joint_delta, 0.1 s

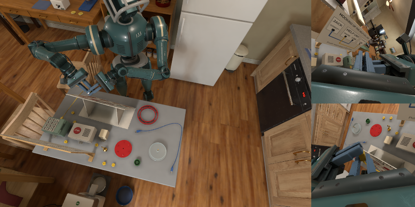R joints -41 92 65 124 -71 71 36, 403 -289 420, 45 43 -79, 14 -90 -41, 18. L joints 66 -8 -62 92 -141 46 64, 431 -287 442, 34 -91 -23, -64 -40 66, 7. Torso joints 488. Base. Camera 955 -97 1151, -45 17 -88, 28 96 4

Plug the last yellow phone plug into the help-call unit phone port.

R499500499500499498499482 L500500500500500500500493 B500500500
